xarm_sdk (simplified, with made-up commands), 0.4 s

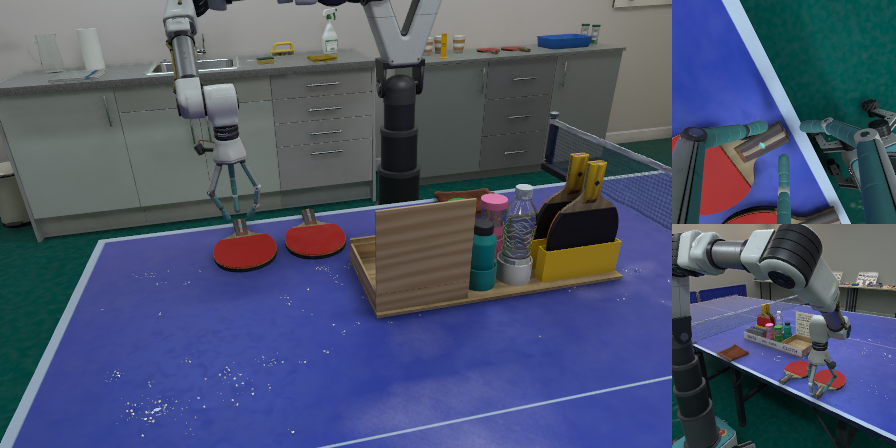R 290 -536 41, 0 0 -100, -55 83 0, 48, tips 0 -31 199, 26 15 200, -26 15 200. Base. Camera 1500 -492 576, -88 16 -44, 19 98 -4
arm.set_servo_cartesian([289.8, -535.6, 40.9, 179.8, 0.1, -146.4])
arm.set_gripper_position(233)
arm.move_thumb(0.0, -30.7, 199.1)
arm.move_index(25.9, 15.2, 199.6)
arm.move_middle(-26.4, 15.1, 199.5)
base.move(0.0, 0.0, 0.0)

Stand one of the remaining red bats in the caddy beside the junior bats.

arm.set_servo_cartesian([291.3, -534.0, 16.1, 179.8, 0.1, -146.4])
arm.set_gripper_position(204)
arm.move_thumb(0.0, -26.2, 199.0)
arm.move_index(21.4, 12.1, 199.6)
arm.move_middle(-21.4, 12.6, 199.5)
